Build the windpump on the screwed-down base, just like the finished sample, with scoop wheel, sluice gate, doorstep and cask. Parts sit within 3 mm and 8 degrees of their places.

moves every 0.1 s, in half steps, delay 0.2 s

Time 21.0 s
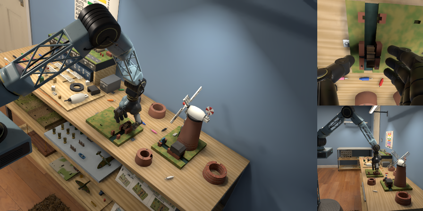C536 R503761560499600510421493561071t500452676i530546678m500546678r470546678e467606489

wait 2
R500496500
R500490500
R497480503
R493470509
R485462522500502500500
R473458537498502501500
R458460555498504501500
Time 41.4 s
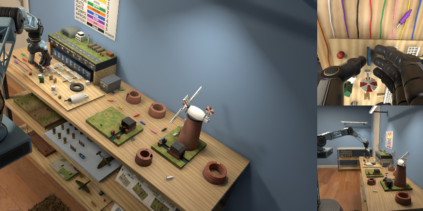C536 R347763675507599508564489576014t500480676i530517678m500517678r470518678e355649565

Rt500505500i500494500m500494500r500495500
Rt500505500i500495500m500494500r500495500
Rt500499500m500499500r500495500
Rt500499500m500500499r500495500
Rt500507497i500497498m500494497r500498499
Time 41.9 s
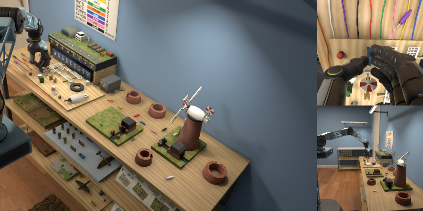C536 R347763675507599508564489576003t500485676i530509679m500512679r470512678e355649565

Rt500518492i500492496m500489496r500494497
R500502500t500528486i500487493m500484493r500490494
Rt500527485i500487494m500481492r500489494
Rt500524486m500478490r500492496
Rt500521489i500496499m500475490
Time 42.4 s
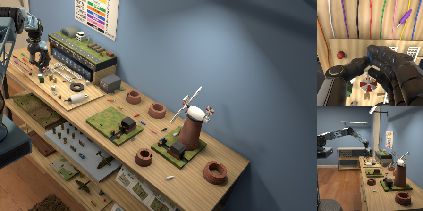C536 R347763675507599508564489576000t500490675i530500675m500513679r470504675e355649565

Rm500473489r500499500
hold
Ri500499500m500472488r500499500
R500500500
R500496500
R500490500
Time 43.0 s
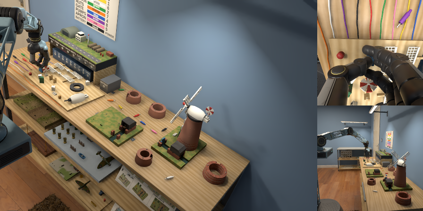C536 R347763675507599508564489576000t500494674i530492672m500516680r470496672e355649565

R499482498
R499474498
R500468500m500470487
R502472499
R502480499
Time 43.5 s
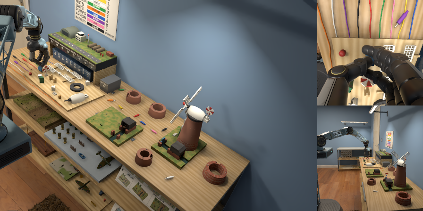C536 R346758675507599509564489576000t500494674i530491671m500516680r470495671e355647564

R500488500
R500494500
hold
hold
R500498500t500515493m500479492
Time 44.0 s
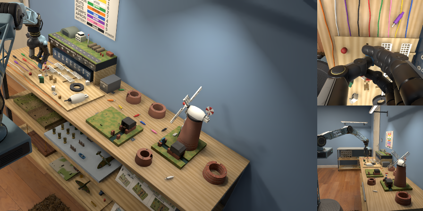C536 R347754675507599508564489576000t500494674i530491671m500516680r470495671e356644563

R500496500t500505498m500492498
R500492500t500499500m500499500
R502492499i500501500m500500499r500501500
R502492499t500499499i500502500m500500499r500502500
R500496500m500501499
R500498500t500498499i500504500m500502499r500504500
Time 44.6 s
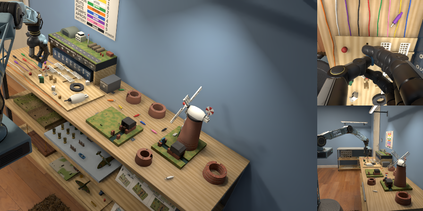C536 R347752675507599508564489576003t500491675i530492671m500518680r470496671e356643563

Rt500492500i500512503m500505499r500510503
Rt500487501i500520505m500506499r500517505
Rt500487502i500521505r500519505
Ri500518504m500502499r500515504
Rm500499499r500510502
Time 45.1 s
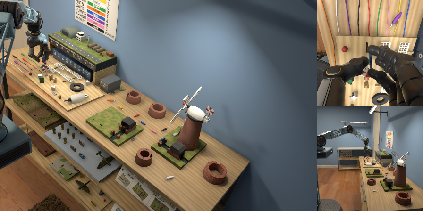C536 R347752675507599508564489576016t500483675i530506675m500523679r470508675e356642563

Ri500506501m500498499
Ri500503501m500498500r500503501
R500504500
R500508500
R500510500
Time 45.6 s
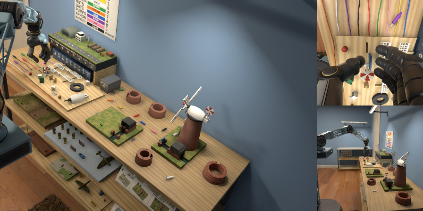C536 R347752675507599508564489576022t500477676i530521678m500522678r470521678e356642563

R500510500
R500510500
R500512500
R500512500
R500508500
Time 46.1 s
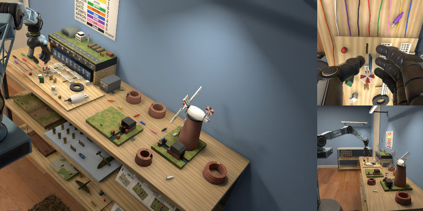C536 R347754675507599508564489576022t500477676i530521678m500522678r470522678e356644563

R500506500
hold
hold
hold
Rt500499500i500501500r500501500
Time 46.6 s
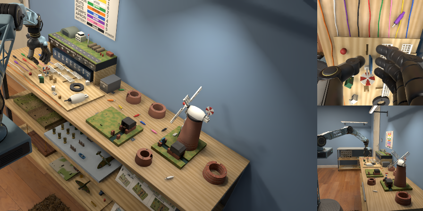C536 R346756675507599508564489576022t500477676i530521678m500522678r470522678e356645563

Rt500490504i500515504m500510503r500514504
Rt500469507i500547505m500532506r500547505
Rt500444504i500578494m500549503r500578494
Rt500444498i500584478m500557497r500584478
Rt500455493i500559474m500542494r500559474
Rt500476493i500530481
Rt500488496i500512491m500508497r500511491
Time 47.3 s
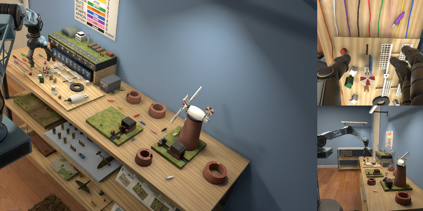C536 R346756675507599508564489576112t500432683i530593677m500567683r470594677e356645563

Ri500505495r500507494
R499502498500498500500t500499499m500499500
R501500497500496500500t500504500m500495500
R502498499500490500500t500508500m500492500
R502494499497484499500t500510500m500490500
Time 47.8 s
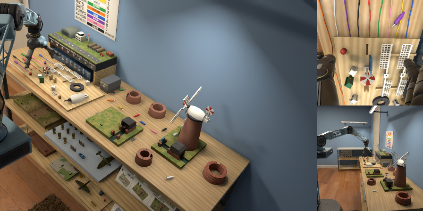C536 R346756675507599508564489576152t500408676i530621660m500590678r470623658e356645563

R502492499497476499500t500510499m500490499
R502490499499468496500t500509499m500490499
R502486499499460496500t500507499m500489499
R501486497499456496500t500506500m500489500
R503486497499456496500t500506500m500489501
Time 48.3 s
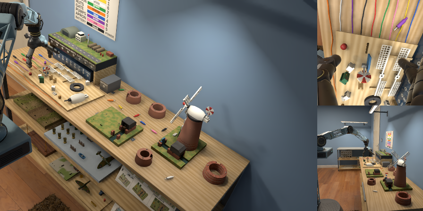C536 R347754675507599509550489586130t500422676i530619662m500575678r470625657e357643563

R505486496498456494500t500507500m500489501
R505482496500454494500t500508499m500489500
R505486496501454496500t500508500m500489500
R505486496501454496500t500508500m500489500
R505484496501454496500t500509500m500489500
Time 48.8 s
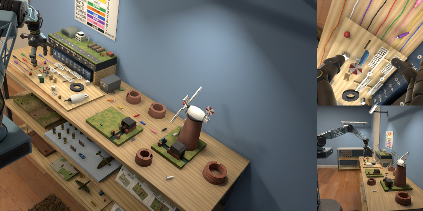C536 R347749674508599510512489599104t500431676i530619662m500559678r470625657e360638562

R503484497501454496500t500509500m500488500
R507486495502456495500t500510500m500488500
R507486495502456495500t500509500m500488500
R507484495502454495500t500509500m500488500
R509486495502454495500t500509500m500488500
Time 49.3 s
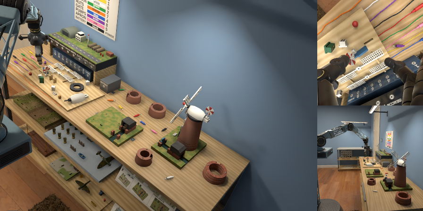C536 R349745674507599514470488595076t500443676i530619662m500542678r470625657e364632560

R511488494503454497500t500511500m500488500
R508488493503454497500t500512500m500488500
R511492494503456497500t500512500m500494500
R511496494503456497500t500512500m500495500
R511502494504454499500t500512500
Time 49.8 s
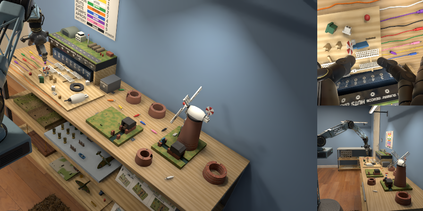C536 R351742672504598519434488574045t500456676i530619662m500524678r470625657e371625557

R510506492504454499500t500513500
R511508494504454499500t500513500
R511512494506454498500t500506498i500504496m500489496r500499501
R511516494506454500500t500501500i500505495m500499500r500500499
R511518494504454501500t500502500
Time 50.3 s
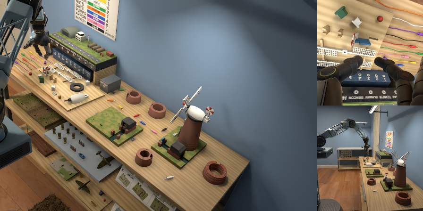C536 R353742671498597523410488541023t500473676i530619662m500520678r470625657e381623556

R509516497504456501500t500507498i500505496m500495498r500499500
R508518497504454501500t500514495i500501499m500483492r500498502
R507518495504454501500t500501500i500505496m500503500r500505496
R508518497505454502500i500505496m500509503r500505496
R508518497505454502500i500505496r500505496
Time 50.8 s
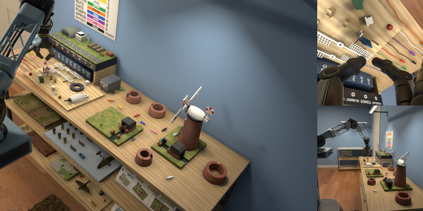C536 R355745670489596524401488501006t500481674i530620661m500510675r470619662e393625556

R508520497505454502500i500504496r500503497
R508518497505454502500t500499501
R506520498505456502500r500502498
R504518501504456505500i500504496r500504496
R504518501504454505500r500504496
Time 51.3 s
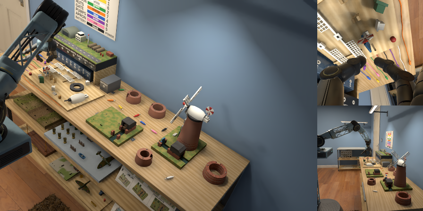C536 R357750669478595521409488460017t500479676i530622659m500519678r470622659e407633557

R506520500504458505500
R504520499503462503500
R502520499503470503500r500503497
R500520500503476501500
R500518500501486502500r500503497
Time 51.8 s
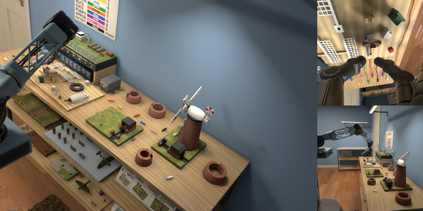C536 R358754669468594514431488429017t500479676i530622660m500519678r470622660e416646559

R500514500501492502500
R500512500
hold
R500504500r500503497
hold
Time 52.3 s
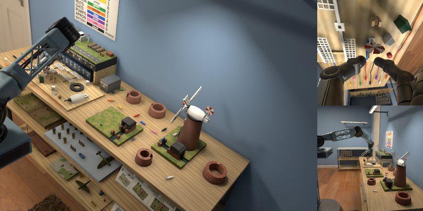C536 R358758669465593511441487420017t500479676i530622660m500519678r470621660e417652560

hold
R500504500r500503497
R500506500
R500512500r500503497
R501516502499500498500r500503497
